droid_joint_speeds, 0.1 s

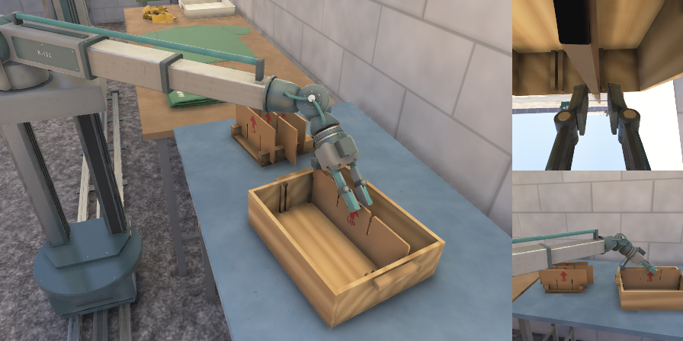R joints -50 87 207 227 -39 -51 -126, 798 717 968, 76 14 -63, -18 98 0, 19. Torso joints 665. Camera 1331 333 1484, -78 24 -57, 30 95 0

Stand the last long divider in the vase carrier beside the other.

[-0.05, 0.23, -0.012, -0.013, 0.08, -0.28, -0.19, 0.68, 0.000]
